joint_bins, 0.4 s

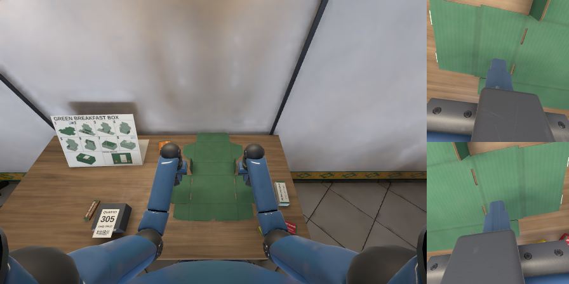R joints -8 9 96 0 -105 7, 490 -160 100, 1 0 -100, 1 -100 0, 0. L joints -7 10 96 0 -105 8, 491 165 101, 0 -1 -100, 1 -100 1, 0. Torso joints 761. Base. Camera 104 0 880, 62 0 -79, 0 -100 0

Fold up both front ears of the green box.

142 79 170 128 135 114 0 142 80 170 128 134 114 0 128 128 128 128
